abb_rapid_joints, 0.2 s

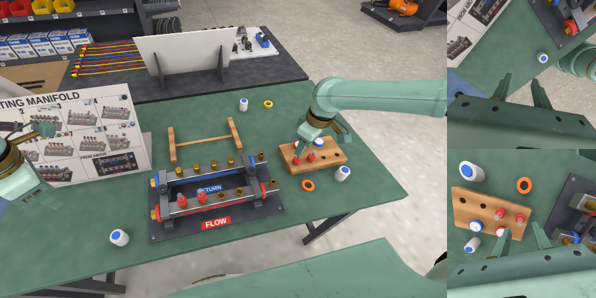R joints 83 61 -105 98 104 -79 32, 433 -355 121, 0 1 -100, -49 87 0, 43. L joints 88 68 -95 122 114 -100 -149, 372 305 221, 0 0 -100, -82 -58 0, 41. Torso joints 451. Base. Camera 106 -17 631, 59 -14 -79, -23 -97 0
T_ROB_R: MoveAbsJ [82.7,61.1,-104.8,98.0,104.0,-79.2,32.3], vmax, fine, tool0;
T_ROB_R: g_MoveTo 43.3;
T_ROB_L: MoveAbsJ [87.7,67.7,-94.5,121.6,114.3,-100.2,-149.4], vmax, fine, tool0;
T_ROB_L: g_MoveTo 41.4;
Set_torso [451.4];
Set_base [0.0,0.0,0.0];

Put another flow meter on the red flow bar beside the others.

T_ROB_R: MoveAbsJ [79.5,59.2,-105.0,94.8,100.8,-75.7,30.8], vmax, fine, tool0;
T_ROB_L: MoveAbsJ [87.7,67.7,-94.5,121.5,114.4,-100.2,-149.4], vmax, fine, tool0;
Set_base [-0.1,0.1,0.0];
